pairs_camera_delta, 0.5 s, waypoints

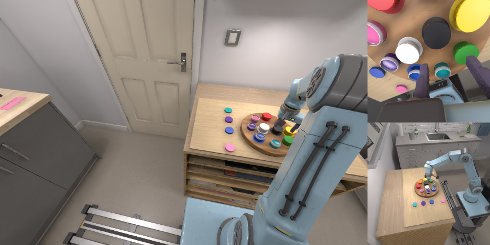R 451 10 637, 0 68 73, 86 37 -35, 57. Base. Camera 583, 0 -69 -73

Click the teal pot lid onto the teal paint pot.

position x=-131 y=-99 z=+122 rotation rx=+0.0 ry=+0.0 rz=+0.1 | base forward=+0 left=+0 turn_left=+0.0
